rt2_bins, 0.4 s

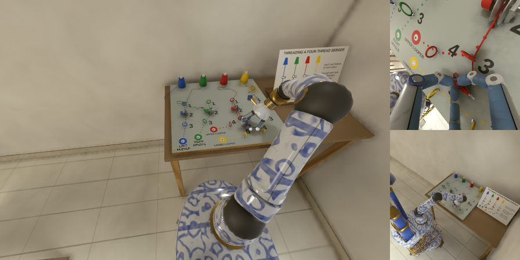R 469 -177 795, -1 52 -86, 5 -85 -52, 10, tips 0 -12 132, 12 7 132, -12 6 132. Base. Head -6 51. Camera 15 142 1366, 62 -7 -78, -11 -99 0

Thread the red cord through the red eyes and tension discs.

0 128 128 123 129 129 125 242 128 128 128 128 128 128 128 128 128 128 128 128 128 128
